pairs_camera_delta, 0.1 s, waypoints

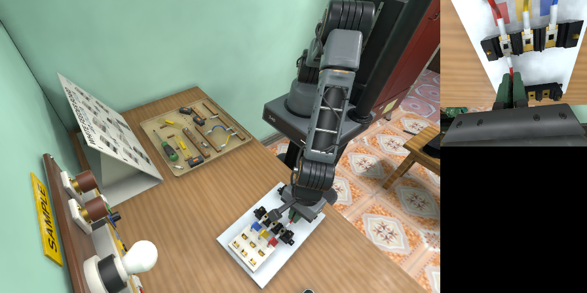R 215 194 691, 0 70 72, -68 -53 51, 5. Base. Camera 1484, 0 -70 -72

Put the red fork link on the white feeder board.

position x=+0 y=+0 z=+0 grip=-1 | base forward=+0 left=+0 turn_left=+0.0
